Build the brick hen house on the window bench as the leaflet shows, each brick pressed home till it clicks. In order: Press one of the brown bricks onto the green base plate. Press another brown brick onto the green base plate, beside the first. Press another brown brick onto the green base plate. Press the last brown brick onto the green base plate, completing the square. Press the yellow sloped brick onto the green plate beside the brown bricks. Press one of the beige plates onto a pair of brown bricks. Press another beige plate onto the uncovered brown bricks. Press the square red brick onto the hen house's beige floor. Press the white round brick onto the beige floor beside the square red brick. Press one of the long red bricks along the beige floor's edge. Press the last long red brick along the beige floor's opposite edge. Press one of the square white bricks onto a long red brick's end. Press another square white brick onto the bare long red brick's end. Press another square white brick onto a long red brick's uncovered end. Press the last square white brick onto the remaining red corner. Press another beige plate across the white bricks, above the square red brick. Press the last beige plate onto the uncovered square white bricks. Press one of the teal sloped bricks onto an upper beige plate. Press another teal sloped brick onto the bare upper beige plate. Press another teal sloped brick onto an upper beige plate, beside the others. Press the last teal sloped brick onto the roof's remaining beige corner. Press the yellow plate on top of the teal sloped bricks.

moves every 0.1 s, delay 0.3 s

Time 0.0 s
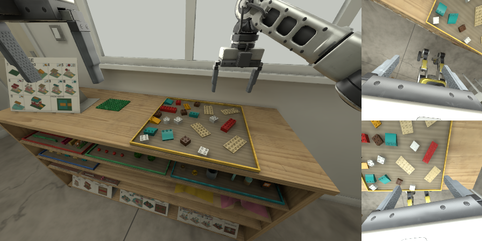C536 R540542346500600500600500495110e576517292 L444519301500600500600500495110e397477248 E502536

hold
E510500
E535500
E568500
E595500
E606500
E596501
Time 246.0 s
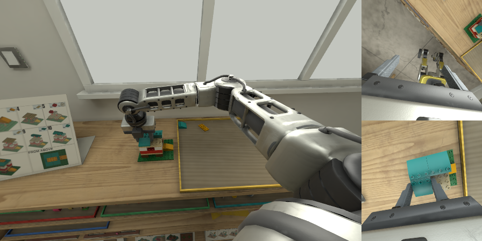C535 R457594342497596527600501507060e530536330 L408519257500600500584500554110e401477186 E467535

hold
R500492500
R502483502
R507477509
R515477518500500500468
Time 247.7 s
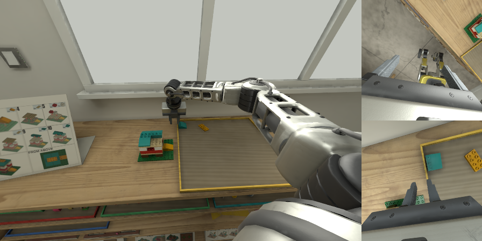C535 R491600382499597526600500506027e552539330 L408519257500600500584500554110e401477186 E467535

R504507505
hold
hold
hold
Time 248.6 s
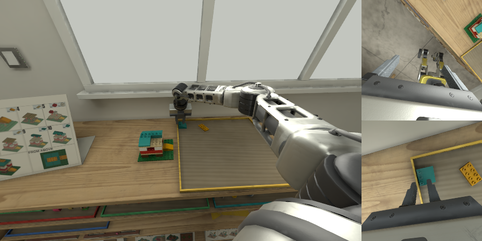C535 R495605390499597526600500505027e551541330 L408519257500600500584500554110e401477186 E467535

R500505500
R500505500
R500503500
hold
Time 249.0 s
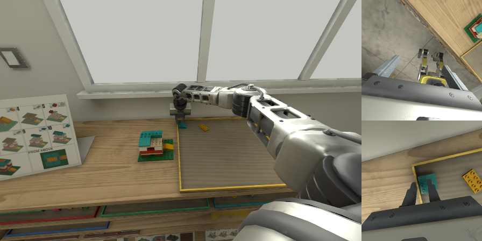C535 R495607393499597526600500505027e547543330 L408519257500600500584500554110e401477186 E467535

R500500500500500500473
R500500500
hold
hold
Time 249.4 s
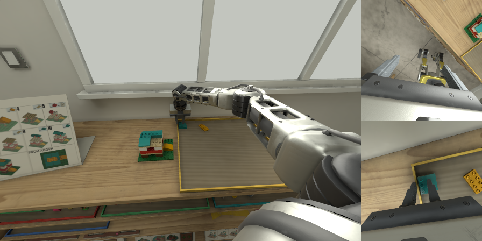C535 R495608393499597526600500505019e547543330 L408519257500600500584500554110e401477186 E467535

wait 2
R500494496
R501487492
R503481486
R505480481
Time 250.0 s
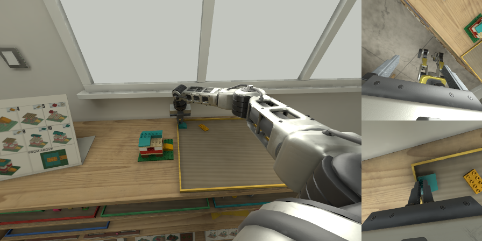C535 R495608393499597526600500505008e548543330 L408519257500600500584500554110e401477186 E467535

R508484478
R509491477
R508500482
R505508489
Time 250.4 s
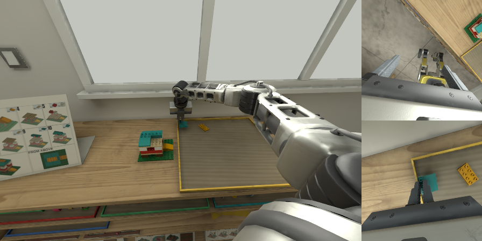C535 R497600386499596526600500505008e556539329 L408519257500600500584500554110e401477186 E467535

R502513495
R500515499
R500515501
R500513500
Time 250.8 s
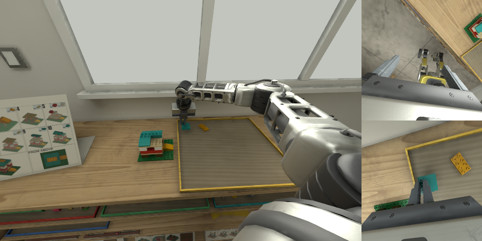C535 R499601379499597526600500505008e561540328 L408519257500600500584500554110e401477186 E467535

R499509500
R500506500
R500504500
hold
